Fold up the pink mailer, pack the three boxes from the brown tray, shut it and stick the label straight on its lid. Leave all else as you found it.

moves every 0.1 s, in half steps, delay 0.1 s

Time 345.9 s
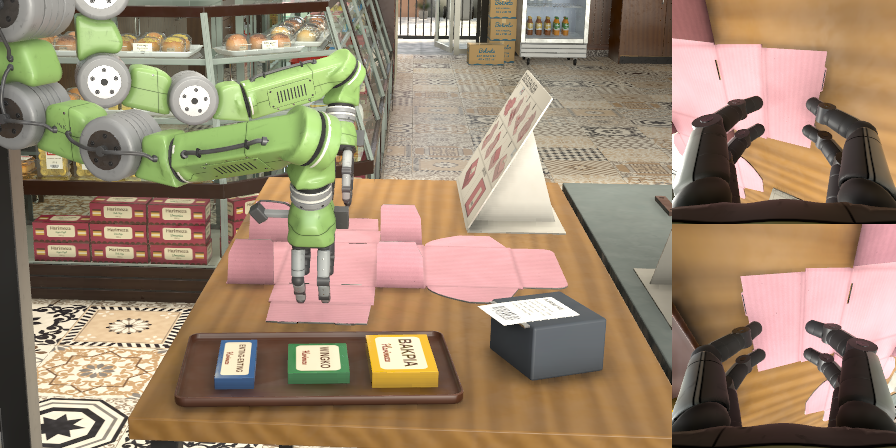C515 R492629631502594535508465593048t518468647i518532646m482532646r482469647e420576642 L503629770497594465507535593048t518532647i518468647m482468647r482531647e431578771

R496500498
hold
hold
hold
L500500500
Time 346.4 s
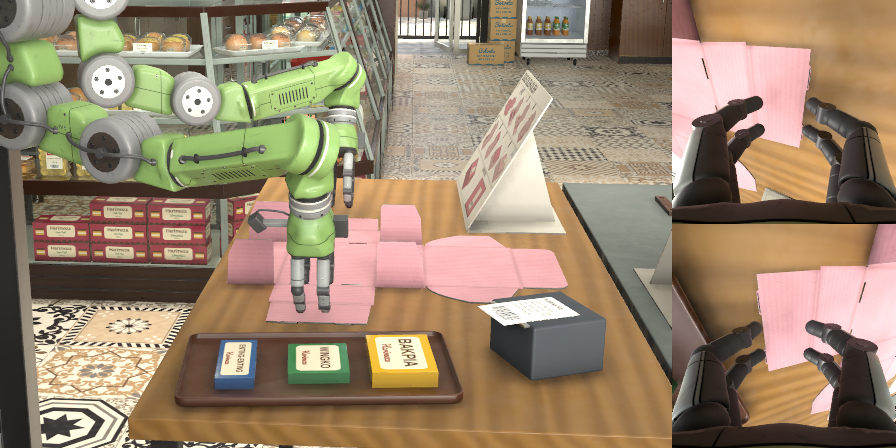C515 R492629630503594534507466594048t518468647i518532646m482532646r482469647e420576642 L503629771497594466507535594048t518532647i518468647m482468647r482531647e431578771

R502500502 L500502500
L500500500
hold
hold
hold
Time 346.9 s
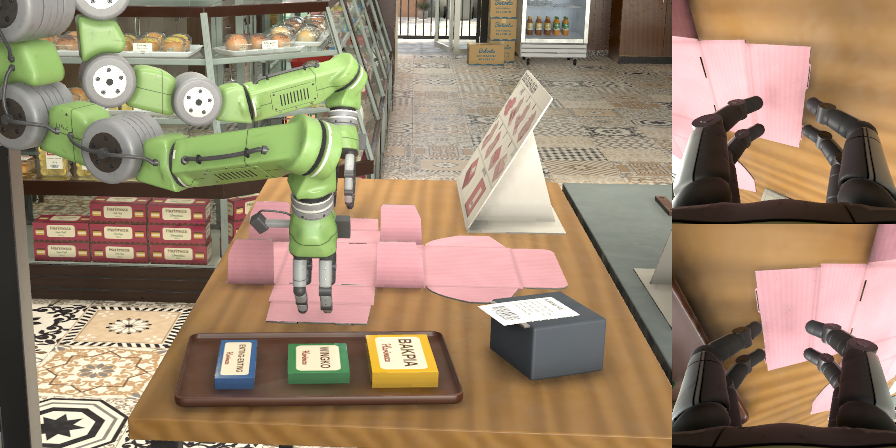C515 R492629631503594534507466594048t518468647i518532646m482532646r482469647e420577642 L503629771497594466507534594048t518532647i518468647m482468647r482531647e431579771

R500512500 L496512498
R500526500 L496526498
R500528500 L496528498
R500520502 L498520498
R499510514 L497512486
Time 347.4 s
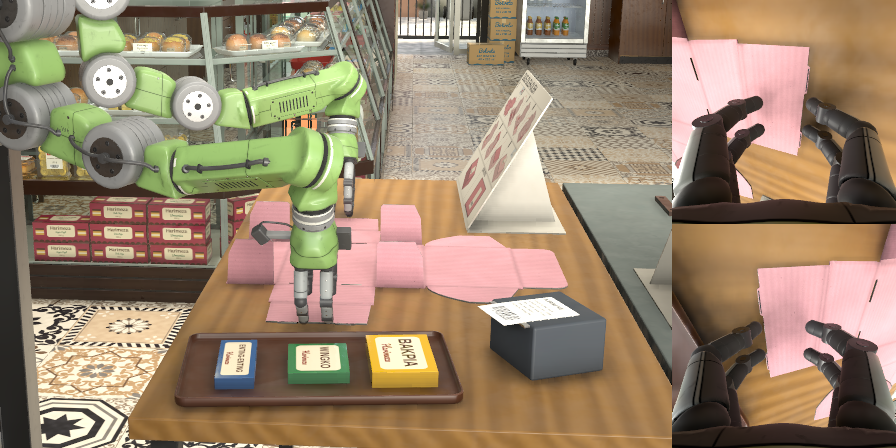C515 R493635631503594534507466594048t518468647i518532646m482532646r482469647e421579642 L503634771497594466507534594047t519531646i518468647m482468647r482531647e431581770

R500502526 L496506472
R500502524 L494506474
hold
R499498508r500504500 L497502492496500500500
R498492506504498502500r500505500 L497494492r500495500
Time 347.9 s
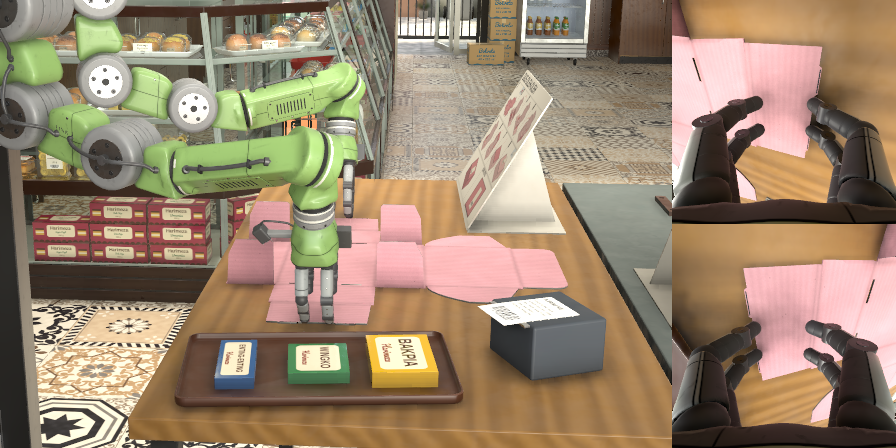C515 R493634634503594533507467594049t518467647i518532646m482532646r482464647e420579643 L503634767498594467507533594048t518533647i518468647m482468647r482536647e430581769

R498484504506498502500r500506499 L498486494494500502500t500499500r500494500
R498478504506500500500t500503499r500508499 L496480496492500501500r500493500
R496472506508500499500t500504499r500509499 L496474496492500501500t500497500r500491499
R494470506508500499500r500510499 L496472494492500501500t500496500r500490499
R497468510508500499500r500511499 L497468490492500501500t500495499r500489498
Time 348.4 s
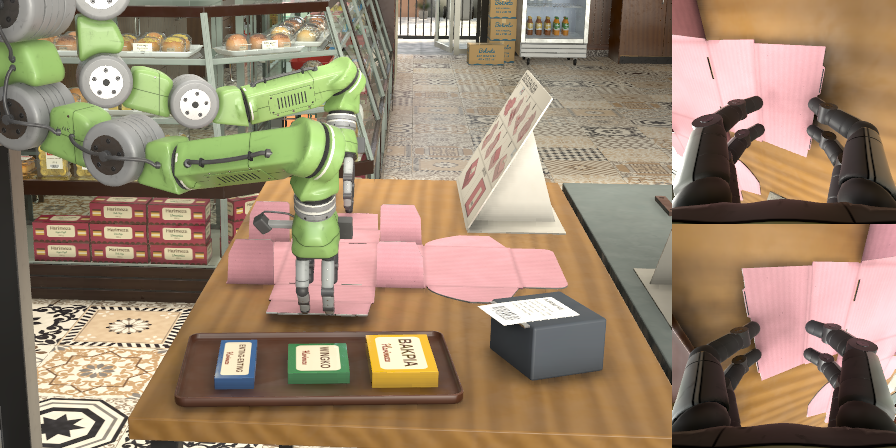C515 R493628634503593537507463593049t518467647i518532646m482532646r482464647e421577642 L503629767497593462506538592050t518534647i518468647m482468647r482537647e430579770

R499472514508500499500t500504499r500512498 L499468486492502501500r500488498
R499470518508500499500t500505499 L497470482492502501500t500495499r500487498
R498472522508498499500r500513498 L496472478492500501500r500487498
R498472528r500513498 L496474472r500486498
R500476532 L496476466
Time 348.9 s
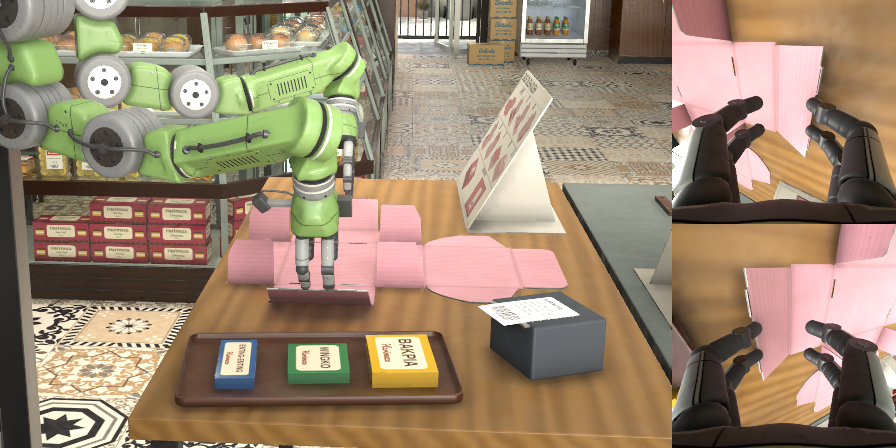C515 R493620638504591541506459591047t518469646i518532646m482532646r482466646e421574643 L502621764498591459506541591047t518532647i518468647m482468647r482535647e430574769

R501478538504500502500r500513499 L495478460r500486498
R500484534 L495484464r500486498
R498494496t500500501r500511499 L498494502r500487498
R493506454t500498501 L501508544t500501500
R493530434t500497501r500497501 L505530564t500502500r500503501
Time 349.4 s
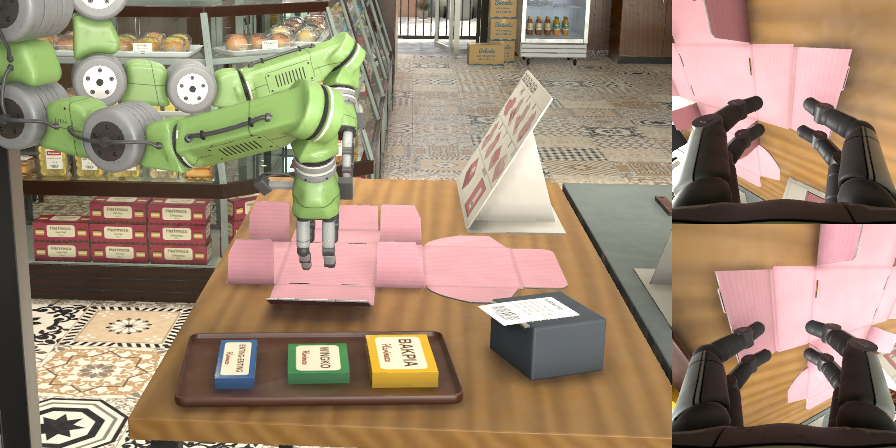C515 R493617638503591542507458591045t518471646i518532646m482532646r482478645e421572642 L503617763497591458506542590044t518529646i518468647m482468647r482522645e431572769

R494554442r500492501 L502556558t500503501r500509502
R493568464r500491501 L499568536r500510502
R497564486e502522496 L497566514e502518504
R498544506e498516504 L496546494
R499522520e497510510 L495522480
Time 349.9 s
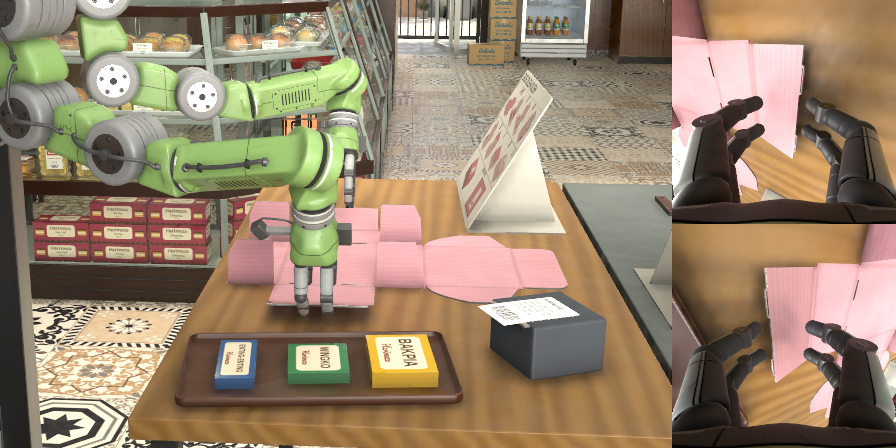C515 R493632631503590543507457590047t518469647i518532646m482532646r482470646e422577639 L503632771497590457506543590047t518532647i518468647m482468647r482531647e432577773

R498504524 L494502476
R500486522 L496486478
R500460528 L496460472
R501432538 L497432462
R501418544r500499500 L497418458t500500499
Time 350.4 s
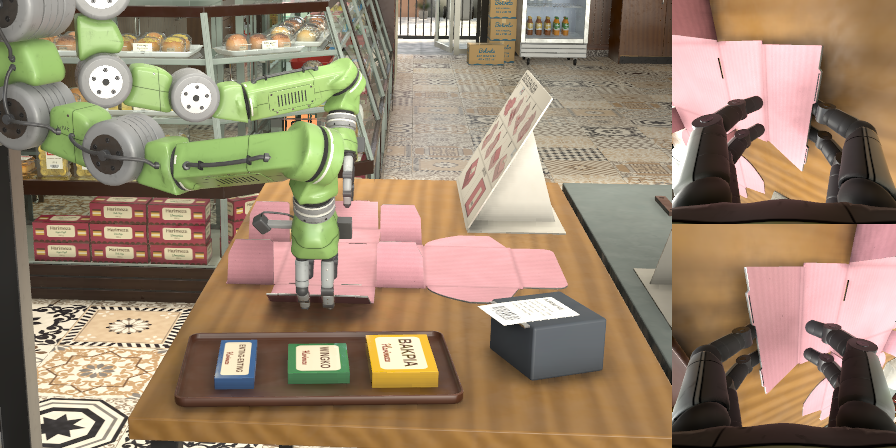C515 R493625638504591542507458591048t518468647i518532646m482532646r482469646e421576643 L502625763497591458507542590048t518532647i518468647m482468647r482531647e430575769

R499418546 L495418454e503476486
R502424552 L494424448t500499499e503480484
R502430558 L494428442
R503436566 L493436434
R503446574 L493446426
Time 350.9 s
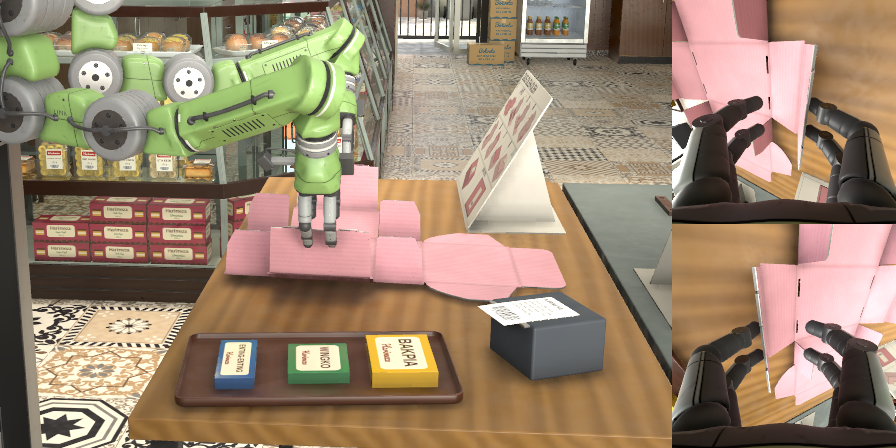C515 R494606653504591542507458591048t518468647i518532646m482532646r482467646e420568648 L501606749497591458506542591048t518532646i518468647m482468647r482533647e428567764

R504452580t500501499 L492454420
R504464584 L492464416r500498500
R504476588 L492476412
R504486590 L492486410
R504498590 L492498410t500498501
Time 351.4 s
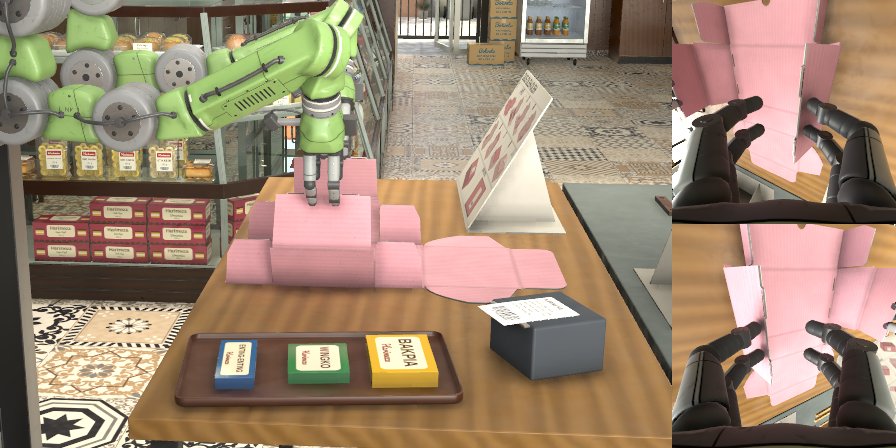C515 R496598675503591542507458591048t518468646i518532646m482532646r482467646e422568656 L500598727497591458507542590048t518532646i518468647m482468647r482532647e428563756

R504504586t500501500 L490504415t500499501
R502504554 L492502446r500498499
Rr500502500 L497500480t500501500
hold
R498498500
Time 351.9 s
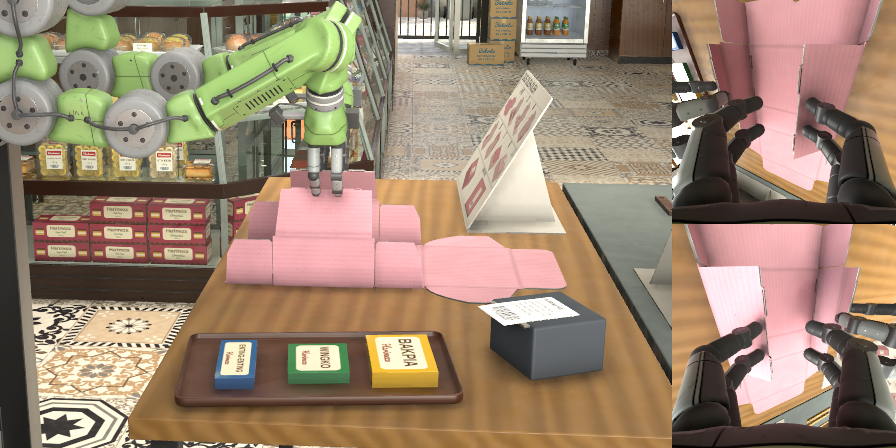C515 R497599687503591542507458591047t518469646i518532646m482532646r482468646e423571660 L499599715497591458507542590047t518532647i518468647m482468647r482531646e428565752

hold
hold
Rr500502501 L496498502r500500501
R496498498
hold
Rr500501500
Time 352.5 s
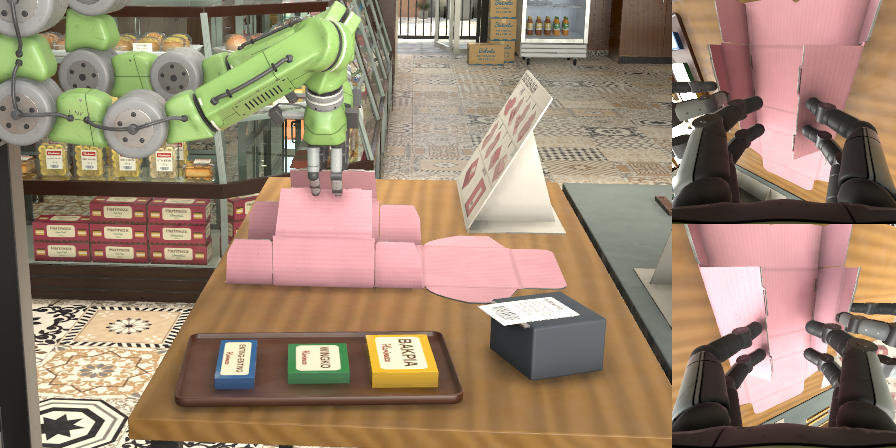C515 R497598687504591542507458590047t518469646i518532646m482532646r482469647e423571660 L499598715497591458507543590048t518532647i518468647m482468647r482531647e427565752

Lr500501500
Rr500500499
R499486486498500500500t500504500i500496500m500496500r500507499 L499486514t500494500i500505500m500505500r500496500
R501462460496500500500r500506499 L503464536502500500500t500490498i500514497m500514497r500486497
R510458447486500503500t500504501i500496501m500496501r500505500 L513460545510500499500t500477492i500532488m500533488r500467488
R523478454474498508500t500504500i500496500m500496500r500499500 L525476540522500498500t500479493i500529489r500470489
R535500463465498511500t500504500i500496500m500496500e528464504 L534496532532500498500t500506502i500491503m500492503r500508503e541486485
